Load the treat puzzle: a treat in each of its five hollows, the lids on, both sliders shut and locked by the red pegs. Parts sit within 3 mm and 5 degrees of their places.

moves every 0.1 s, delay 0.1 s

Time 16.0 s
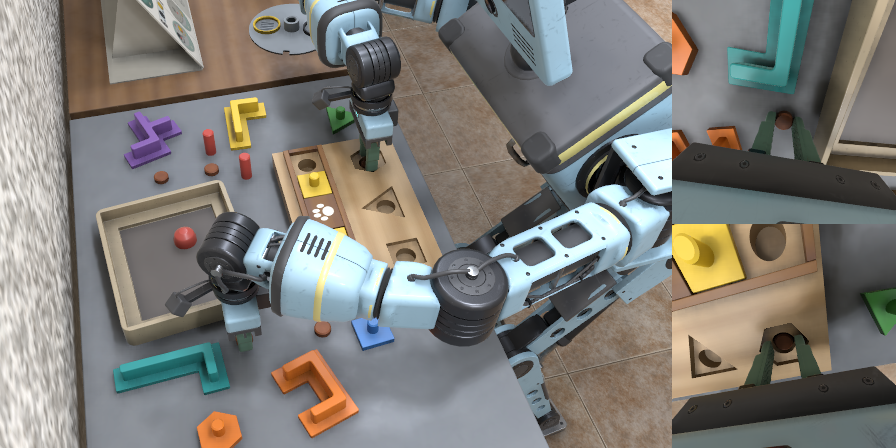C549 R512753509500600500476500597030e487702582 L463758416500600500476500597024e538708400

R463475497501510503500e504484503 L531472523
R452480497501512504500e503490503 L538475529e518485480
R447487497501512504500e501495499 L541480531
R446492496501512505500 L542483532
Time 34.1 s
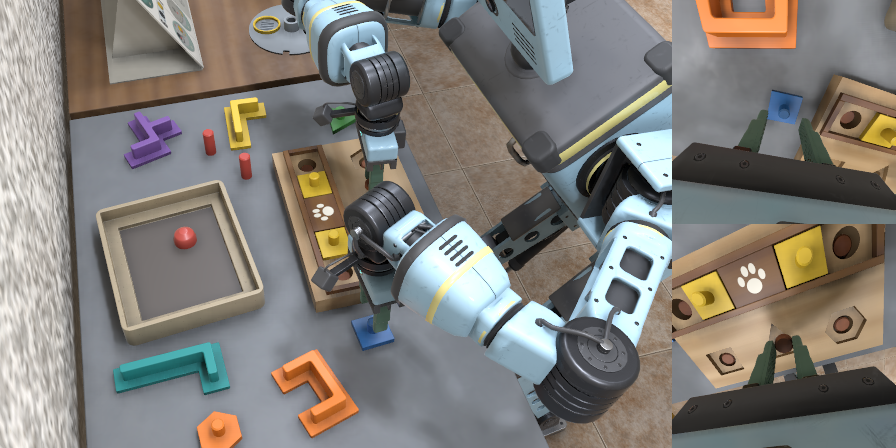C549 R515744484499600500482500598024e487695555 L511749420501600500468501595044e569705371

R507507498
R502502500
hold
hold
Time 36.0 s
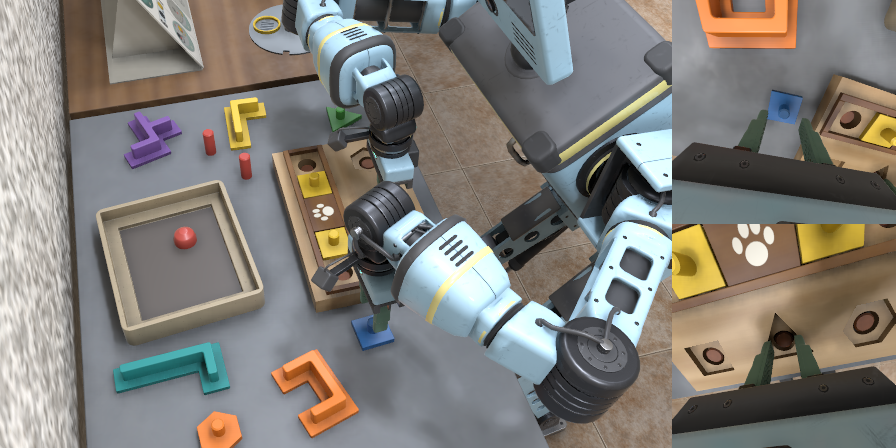C549 R519753482500600500476500597030e486700552 L511749420501600500468501595044e569705371

L500514500500500501500
L500516500
L500515500500500500485
L500512500
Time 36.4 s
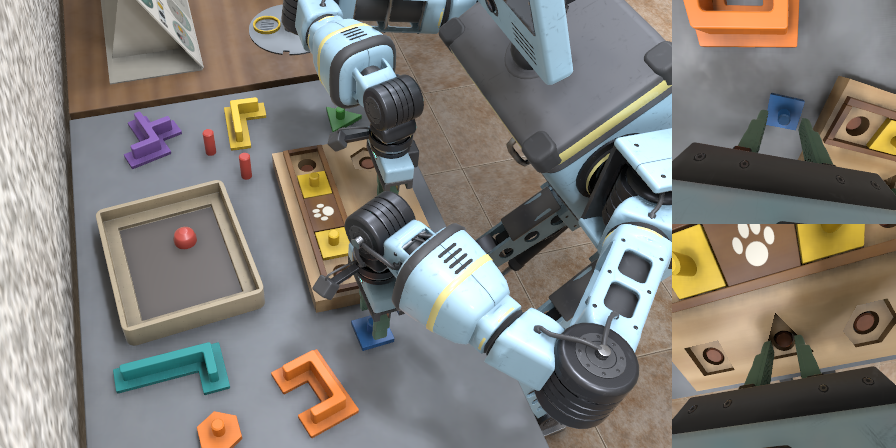C549 R519753482500600500476500597030e486700552 L511754420500600500468500595044e569707371

L500508500
L500504500
L500502500
L500501500
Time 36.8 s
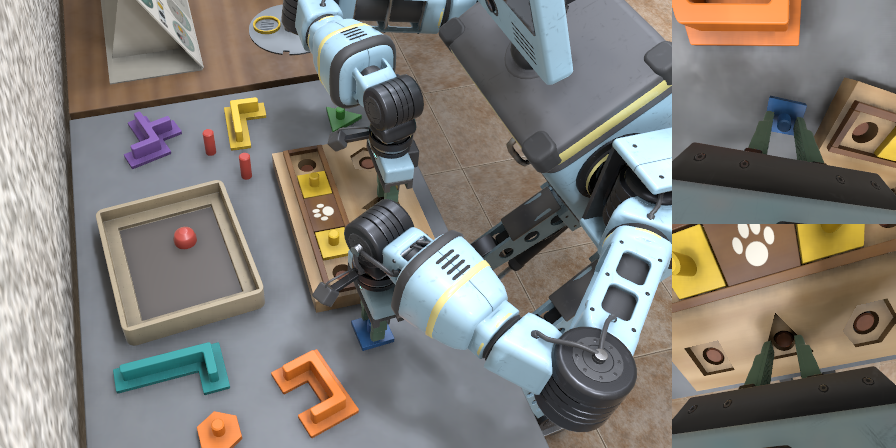C549 R519753482500600500476500597030e486700552 L511757420500600500468500595029e569709371

L500501500500500500483
hold
hold
hold
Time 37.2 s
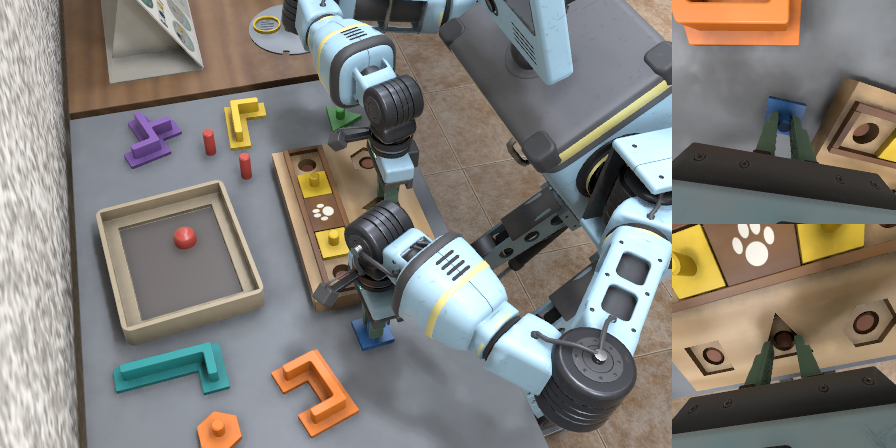C549 R519753482500600500476500597030e486700552 L511758420500600500468500595017e570709370

hold
L500500500500500500494
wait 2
R500492501500499500500 L500492500
R499483505500498500514 L501483502500501500500
R494480519500495500500e501488521 L506476513e498486502
R488482535500491500500 L511474525500502500500
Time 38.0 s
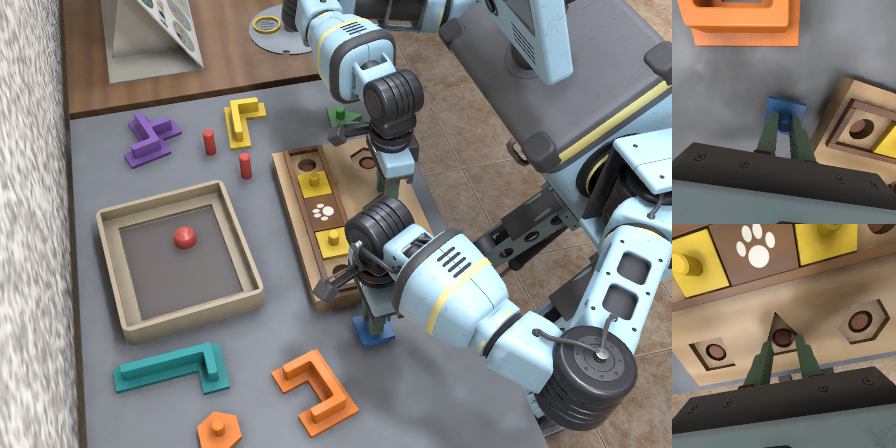C549 R519749483500600500475500597038e486698553 L511754420500600500469500595017e569708371

R485486545500489501500 L514477534500502500500
R485491546500489500500 L515484538501502500500
R485495546500489500500 L516491539501502499500
R485496546500489500500e509505551 L516495540500502499500
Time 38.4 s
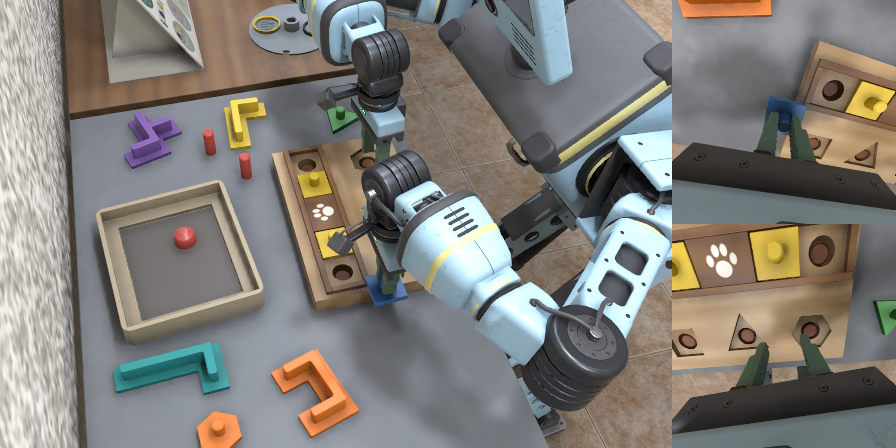C549 R513743501500600499461501592044e486697572 L517745434499600500471500596017e565702374

R485497547501489500500e512506552 L516500540500502500500
R485499547501489500500e516508551 L515505536501502500500
R484502547501489501500e520509552 L511509524
R484503545501489501500 L506510513500501500500
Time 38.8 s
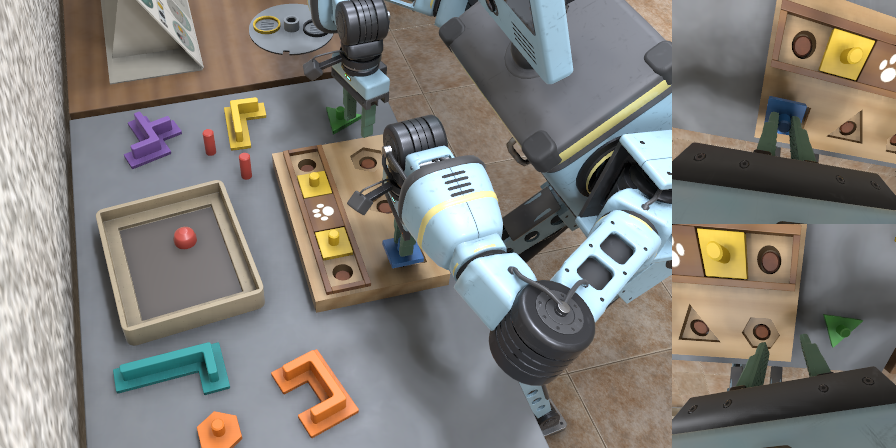C549 R507742521500600499446501584044e492701596 L524744451499600500474500597017e556699381

R486507544501489500500 L502507505500501500500
R487511540501490500500
R491513527500492500500
R496513514500495500500
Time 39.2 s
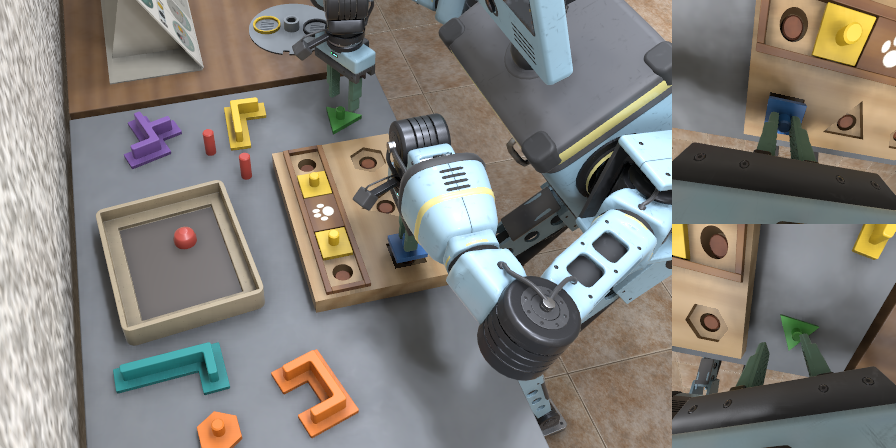C549 R501745540500600499433500574044e503706616 L526747454500600500475500597017e554700383

R498508505
hold
hold
hold
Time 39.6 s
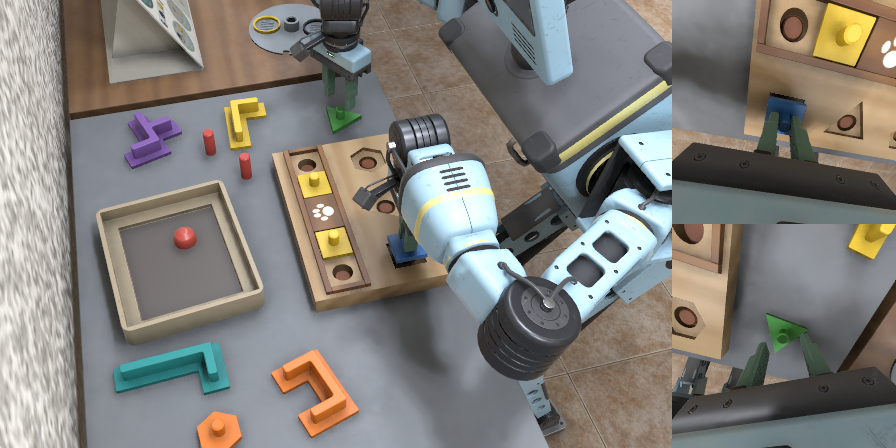C549 R500748544500600499429501571044e506708620 L526747454500600500475500597017e554700382

L500501500
L500503500
L499505500
L499506499
L500506500
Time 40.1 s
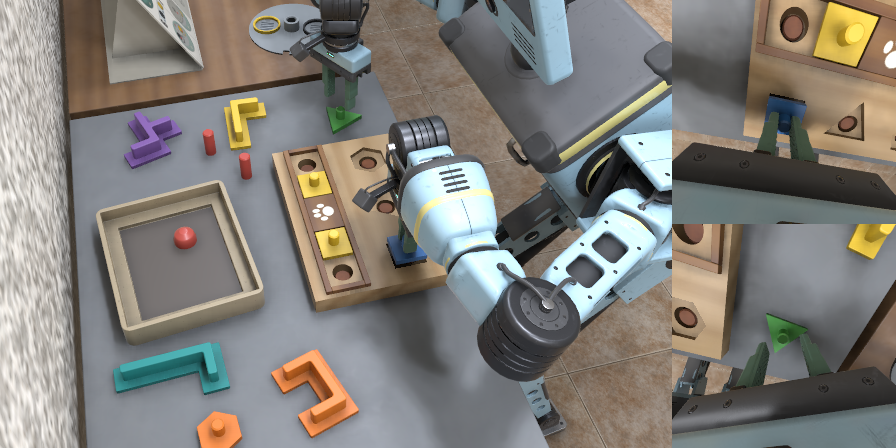C549 R500748544500600499430501571044e506708619 L525748454500600500475500597017e553701382

L500506500
L500505500
L500505500
L500504500
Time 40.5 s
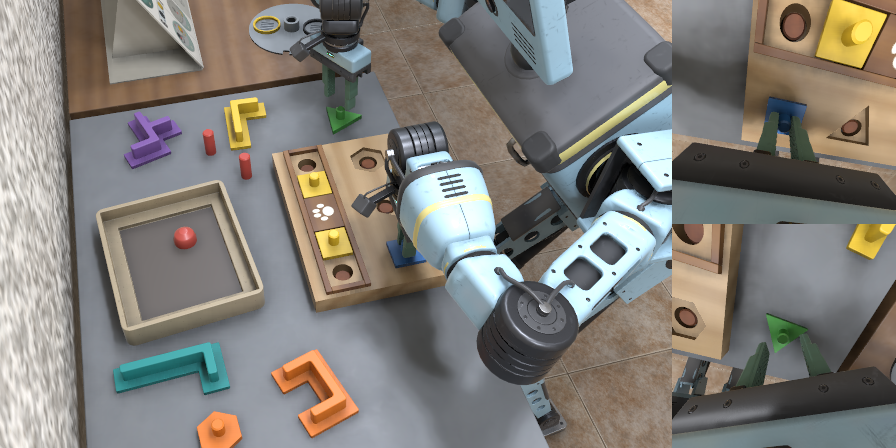C549 R500748544500600499430501571044e506708619 L525751454500600500476500597017e553703382

L500502500
hold
hold
R501507500 L500500500500500500517
R501514499501499500500
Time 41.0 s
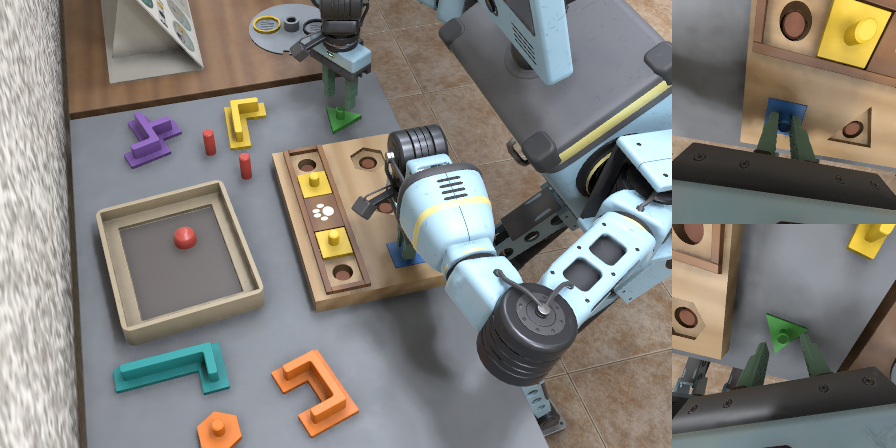C549 R500748544500600499430501571044e506708619 L525752454500600500475500597017e553703382

R501516500
R501515500500500501485
R500512500
R500508500500500500500
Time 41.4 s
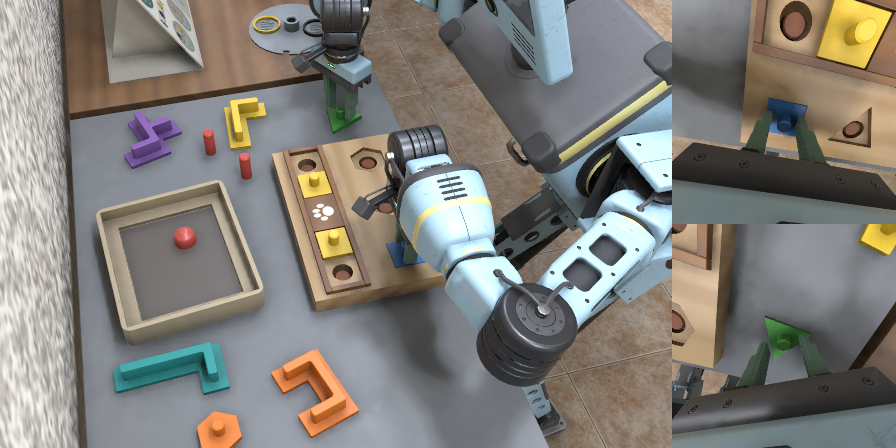C549 R500755544500600500429500570034e506711620 L525752454500600500476500597034e553703382

R500505500
hold
R500501500
R500500500500500500483
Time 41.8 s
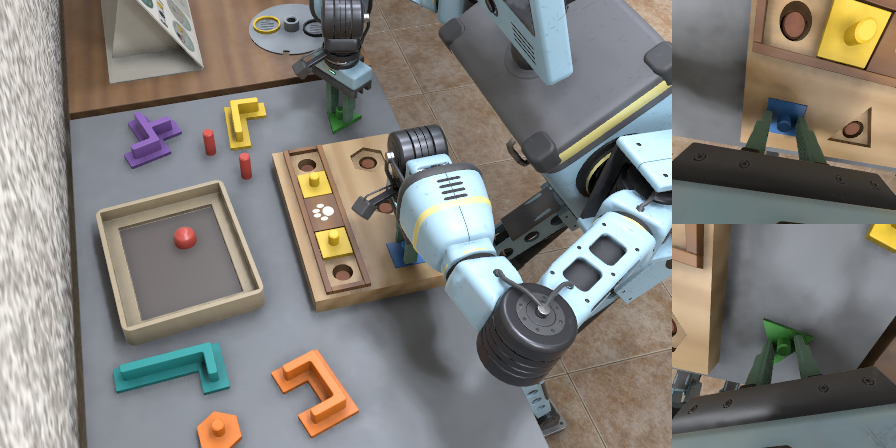C549 R500757544500600500429500570029e506712620 L525752454500600500476500597034e553703382

R500500500
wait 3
R500500500500500500494
hold
hold
R500492500500501500500e500494500 L500491500
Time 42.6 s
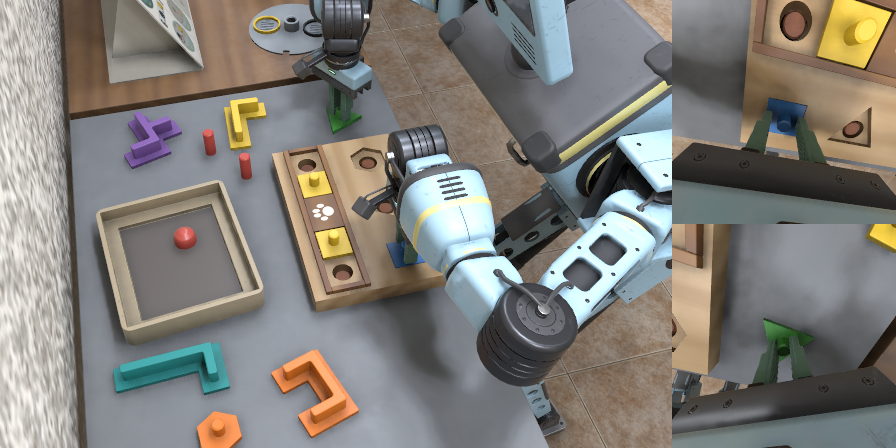C549 R500757544500600500429500570017e506712620 L525752454500600500475500597034e553703382

R501483497500503500500e497490496 L498482498500500500510
R504475487500509500500e489487487 L487479486500500501500
R508472475500514500500e480485473 L475482471500501503500
R511475465500517499500e476482465 L468487463499502504500
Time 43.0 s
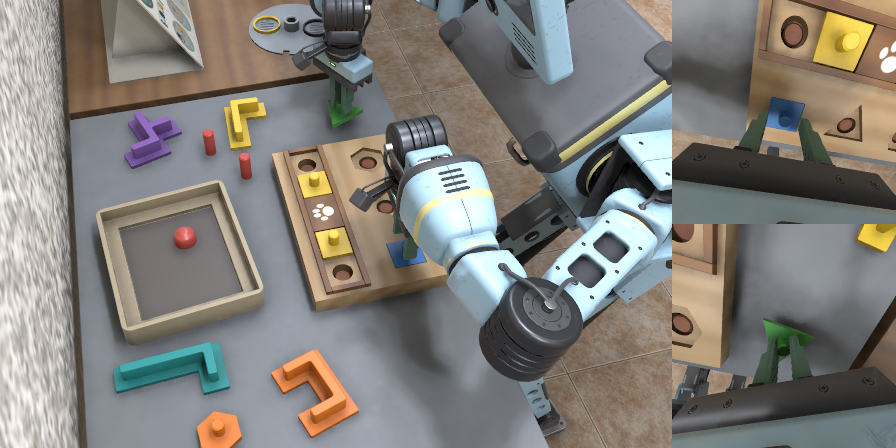C549 R501751542500600500434500575017e504708617 L523746452499600500476500597044e555700382

R512481461500517499500 L466492461499502504500
R513486460499517500500 L465495462499501504500
R514489459499517500500 L466497462499501504500e508501494
R514491458499518500500 L466497461499502504500e505500496
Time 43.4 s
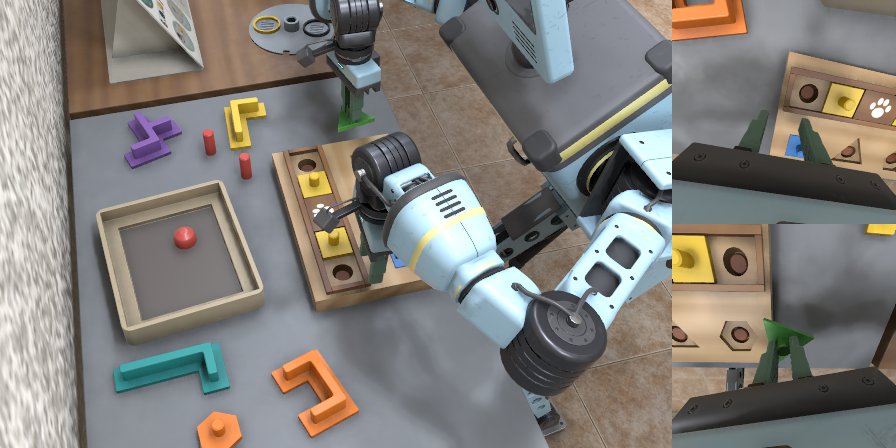C549 R506742525500600501455499589017e493701600 L508742435494600499478499598044e560701377

R513494458500518499500e489484454 L465497461499502504500e503500498
R513497457500517499500 L465499461499501504500
R514498457499517500500 L465498462499501505500
R514502458499517500500 L465500462499501504500
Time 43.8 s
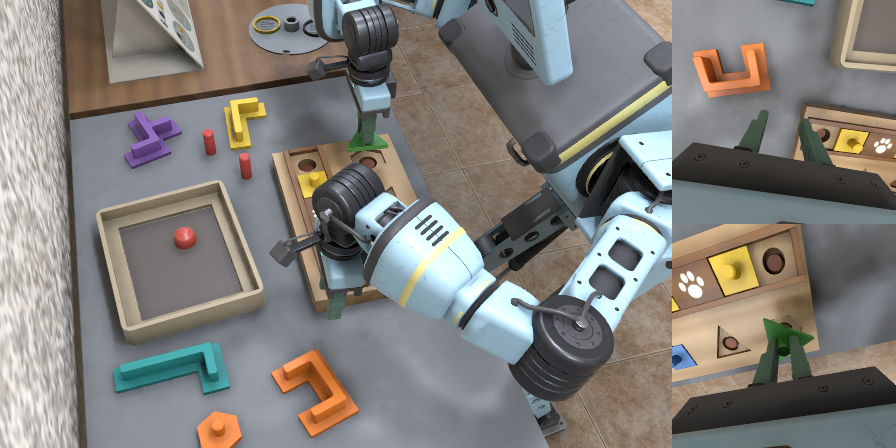C549 R511739507500600501480499598017e488694579 L493741418489599499480499598044e562701376

R513504458499517500500 L465501462499502504500
R512510461499517500500e502494460 L465502462498502505500
R511515466499516500500 L465503462498501505500
R508516478499512500500 L465504463499501504500e484500512
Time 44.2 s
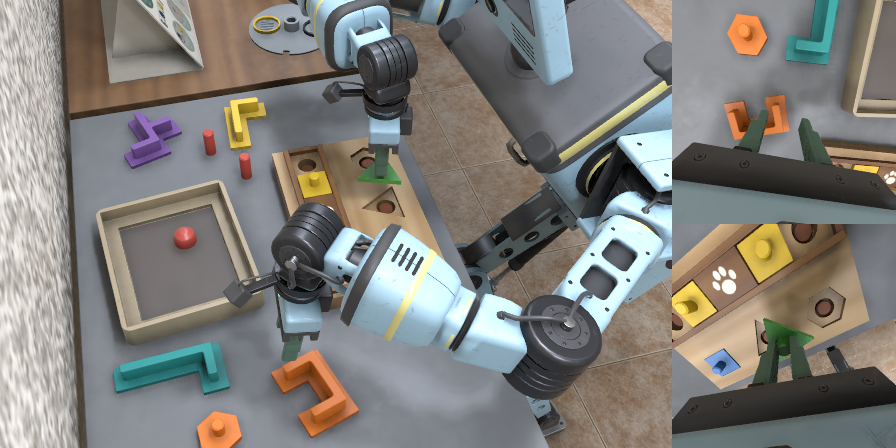C549 R517741489500600500507500600017e487692559 L478741401483599498483499599044e559703378

R504515490500507500500 L465506463499501504500e483501514
R500508498500503500500 L466508465499502505500e480502516
R500503500 L469512467499502504500
L477512477499501503500
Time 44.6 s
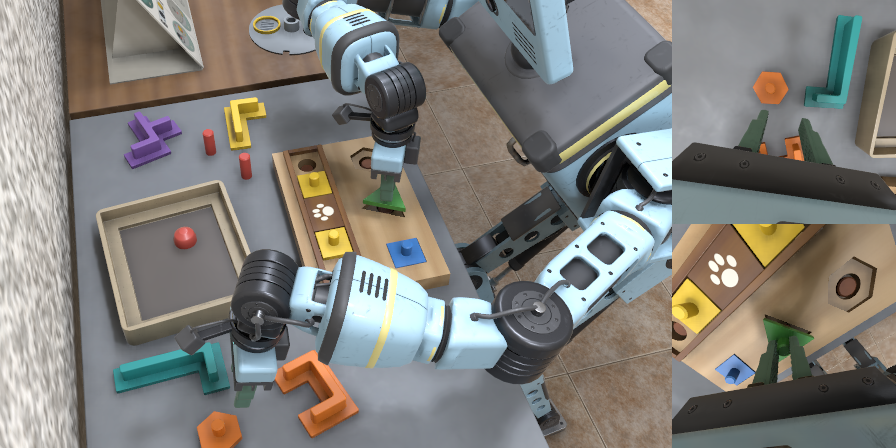C549 R519747482500600500519500598017e487693552 L463744385478597498485499599044e551704384

L487513488499500502500
L494507496499500502500
hold
hold
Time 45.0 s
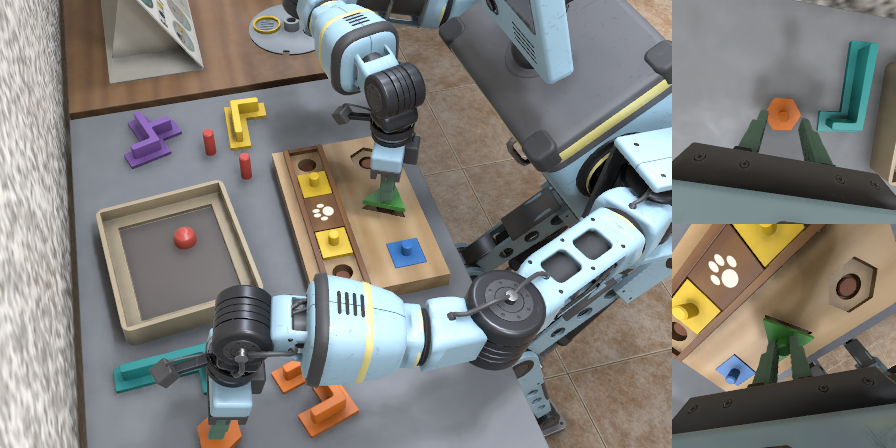C549 R519747482500600500519500598017e487693552 L457748378475597497486500599044e546706389

hold
hold
R500501500
R500503501
R500505501
